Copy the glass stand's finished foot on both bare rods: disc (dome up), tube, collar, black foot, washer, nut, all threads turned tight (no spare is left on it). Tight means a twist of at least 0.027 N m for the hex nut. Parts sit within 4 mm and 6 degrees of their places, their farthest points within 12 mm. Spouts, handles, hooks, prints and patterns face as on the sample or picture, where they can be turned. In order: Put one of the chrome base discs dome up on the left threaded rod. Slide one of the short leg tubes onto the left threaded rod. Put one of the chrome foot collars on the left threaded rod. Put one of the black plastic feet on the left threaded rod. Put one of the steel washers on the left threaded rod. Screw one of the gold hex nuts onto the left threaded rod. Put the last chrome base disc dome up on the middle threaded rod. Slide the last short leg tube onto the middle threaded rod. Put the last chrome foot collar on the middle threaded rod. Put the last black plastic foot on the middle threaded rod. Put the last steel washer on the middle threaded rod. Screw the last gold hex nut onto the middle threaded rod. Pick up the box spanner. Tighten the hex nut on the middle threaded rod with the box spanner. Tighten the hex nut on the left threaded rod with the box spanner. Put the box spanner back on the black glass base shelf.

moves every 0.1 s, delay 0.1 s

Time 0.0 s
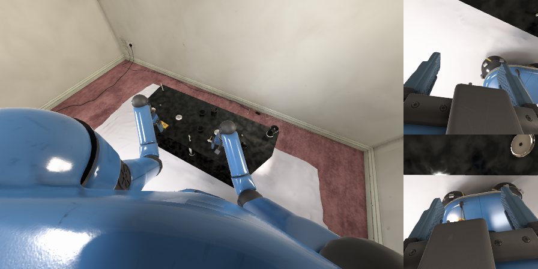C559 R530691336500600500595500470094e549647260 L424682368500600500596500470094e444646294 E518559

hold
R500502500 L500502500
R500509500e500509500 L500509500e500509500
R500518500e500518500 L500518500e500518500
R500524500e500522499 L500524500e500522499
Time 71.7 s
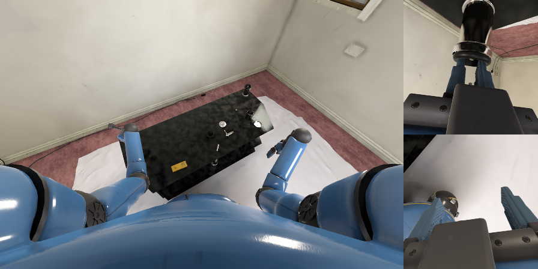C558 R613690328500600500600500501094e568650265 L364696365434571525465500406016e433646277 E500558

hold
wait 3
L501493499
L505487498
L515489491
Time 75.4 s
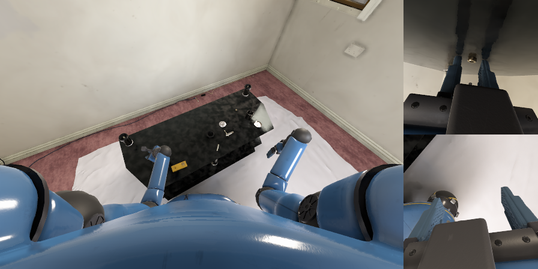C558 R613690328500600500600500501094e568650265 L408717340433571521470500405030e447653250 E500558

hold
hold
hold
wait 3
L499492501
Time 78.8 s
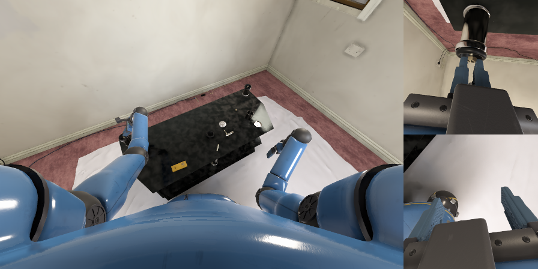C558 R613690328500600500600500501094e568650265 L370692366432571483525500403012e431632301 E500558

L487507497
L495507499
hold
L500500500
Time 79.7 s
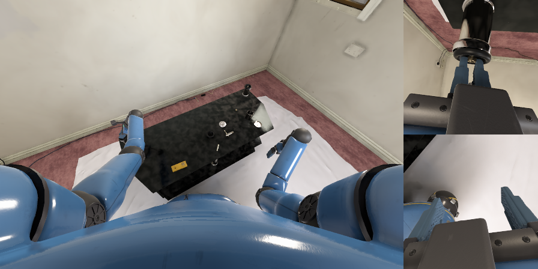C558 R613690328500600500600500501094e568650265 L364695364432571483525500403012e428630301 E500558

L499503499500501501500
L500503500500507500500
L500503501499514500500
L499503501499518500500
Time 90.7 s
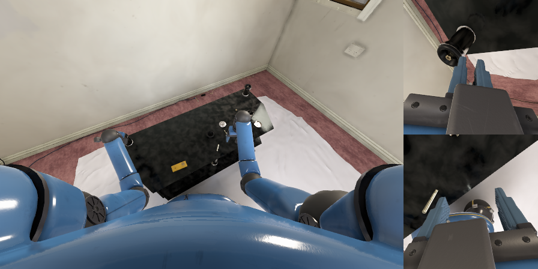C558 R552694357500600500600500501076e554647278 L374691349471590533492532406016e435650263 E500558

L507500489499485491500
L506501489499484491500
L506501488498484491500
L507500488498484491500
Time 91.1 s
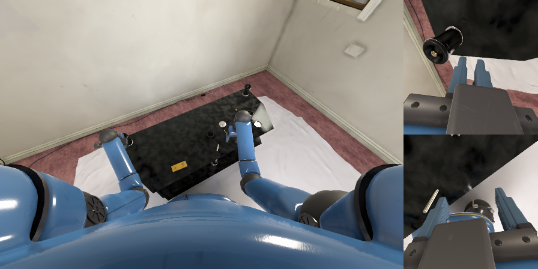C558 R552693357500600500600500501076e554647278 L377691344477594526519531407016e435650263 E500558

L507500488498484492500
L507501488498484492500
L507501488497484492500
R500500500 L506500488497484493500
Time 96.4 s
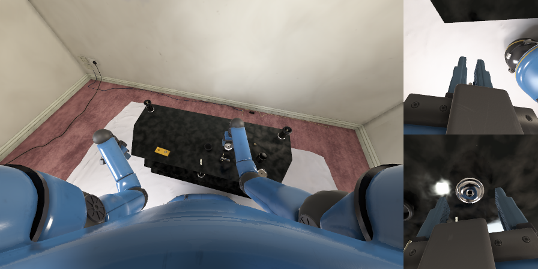C558 R548711359500600500600500502076e553647279 L388692326500600500589500454016e433650263 E500558

hold
R500505499
R499512498
R499517498
R499518499
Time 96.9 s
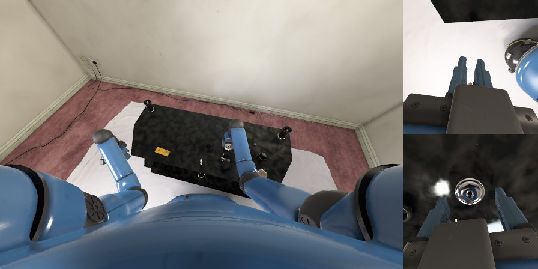C558 R548713358500600500600500502076e553647279 L388692326500600500589500454016e433650263 E500558

R500514500501499500500
R500508500
R500504500
R500501500
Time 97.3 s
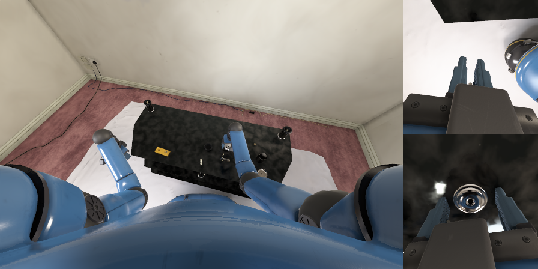C558 R548720358500600500600500503076e553647279 L388692326500600500589500454016e433650263 E500559

hold
hold
R500501500500500500468
hold
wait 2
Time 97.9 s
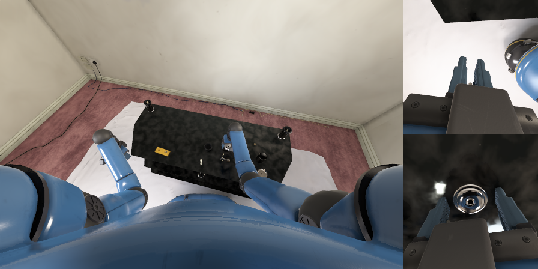C558 R548720358500600500600500503071e553647280 L388692326500600500589500454016e433650263 E500558

hold
hold
hold
hold
R499494499
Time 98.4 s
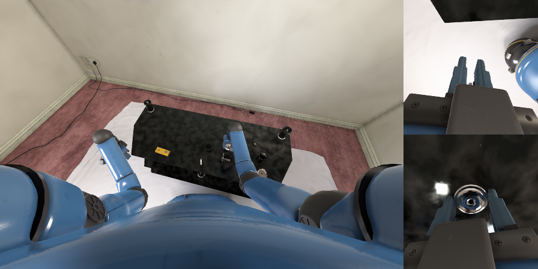C558 R548720358500600500600500503054e553647280 L388692326500600500589500454016e433650263 E500558

R495486497
R485478493
R474474489
R465476485
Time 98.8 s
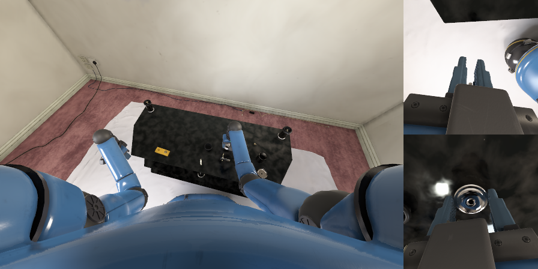C558 R543712356500600501600500503054e551648275 L388692326500600500589500454016e433650263 E500559

R459480482
R456482481
R455483480
R455484480
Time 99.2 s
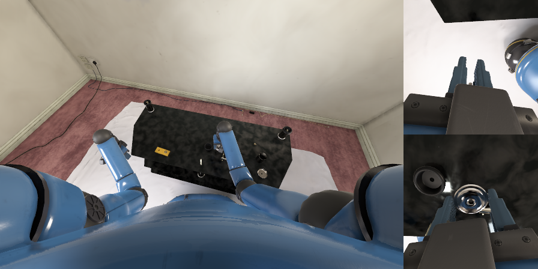C558 R527704349500600501600500503054e548649271 L388692326500600500589500454016e433650263 E500558

R456485481
R458485482
R462486483
R471490487
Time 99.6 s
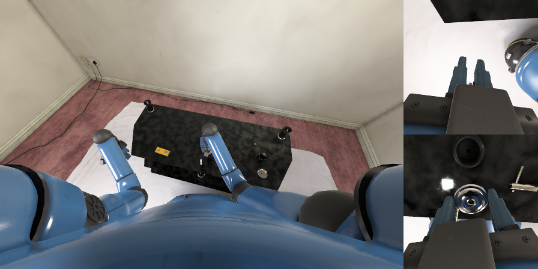C558 R508697340500600501600500503054e543649269 L388692326500600500589500454016e433650263 E500558

R480493492
R490496496
hold
hold
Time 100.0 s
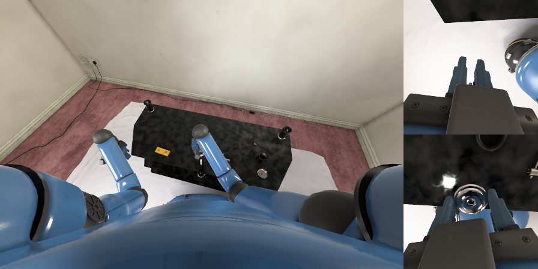C558 R499694336500600500600500503054e540649269 L388692326500600500589500454016e433650263 E500558

R501501493
R501501485
R502502480
R502504478
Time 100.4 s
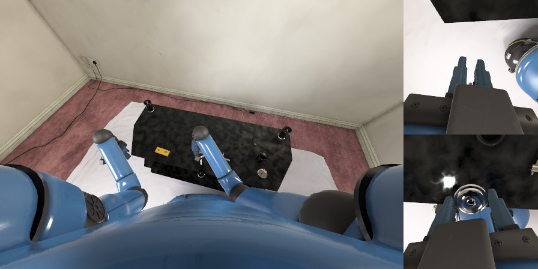C558 R499694332500600500600500503054e541650266 L388692326500600500589500454016e433650263 E500559

R501506484
R500507492
R500505497
hold
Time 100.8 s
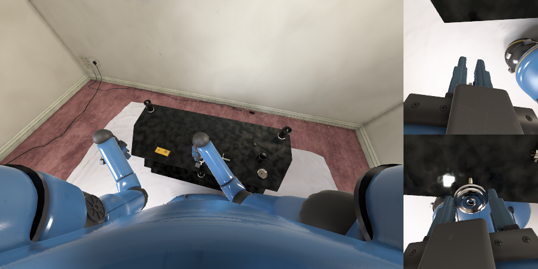C558 R499697326500600501600500503054e544651261 L388692326500600500589500454016e433650263 E500558

hold
R500501500
R500503500
R500503500
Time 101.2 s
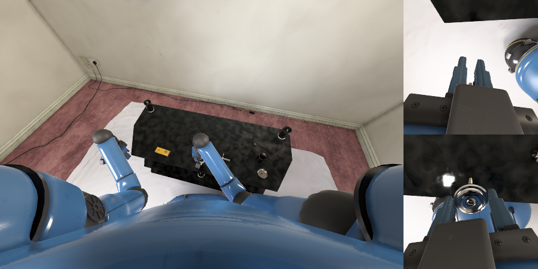C558 R499698326500600500600500503054e544651261 L388692326500600500589500454016e433650263 E500558

R500503500
hold
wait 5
R499499500
hold
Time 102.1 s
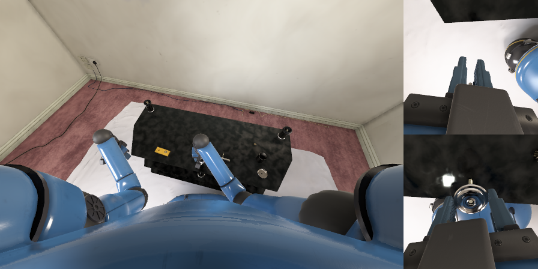C558 R499699326500600500600500503054e544651260 L388692326500600500589500454016e433650263 E500558

hold
hold
R500508500
R500517500
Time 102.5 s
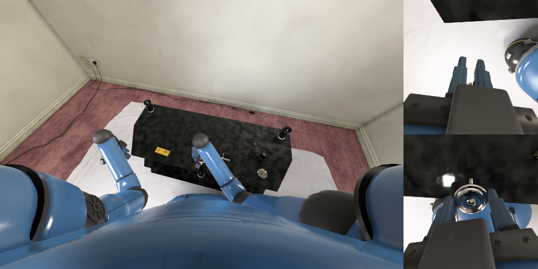C558 R499699326500600500600500503054e544651261 L388692326500600500589500454016e433650263 E500559

R500525500
R500529500
R500529500
R500527500
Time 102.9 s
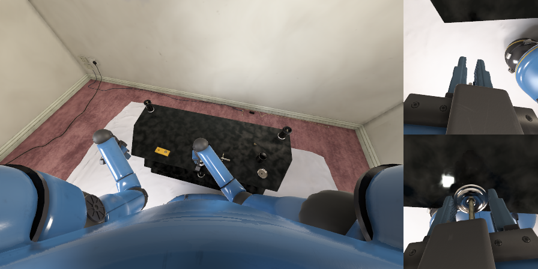C558 R499711326500600500600500503054e545651260 L388692326500600500589500454016e433650263 E500558

R500520500
R500512500500500500516
R500505500
hold
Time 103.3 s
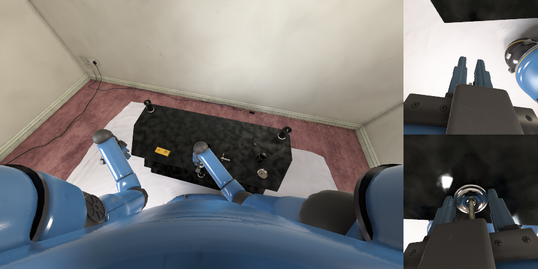C558 R499719326500600500600500503054e544651260 L388692326500600500589500454016e433650263 E500558

hold
hold
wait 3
R500492500
R500483500
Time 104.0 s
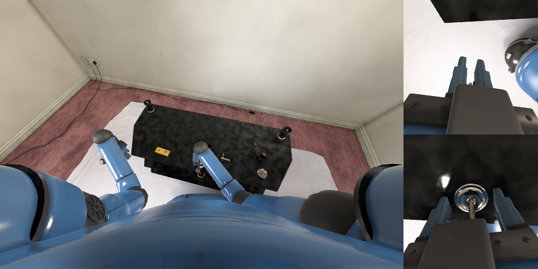C558 R499719326500600500600500503070e544651260 L388692326500600500589500454016e433650263 E500558

R501471499
R504462500
R514458501
R525460501
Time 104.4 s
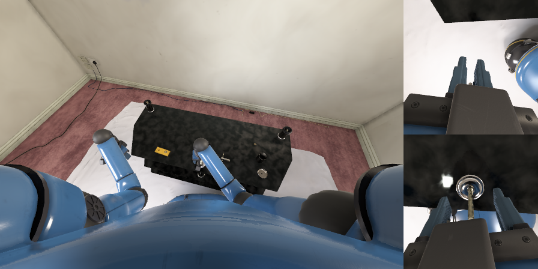C558 R500704326500600501600500503070e546652259 L388692326500600500589500454016e433650263 E500558

R537471502
R546484503
R551495503
R551502504
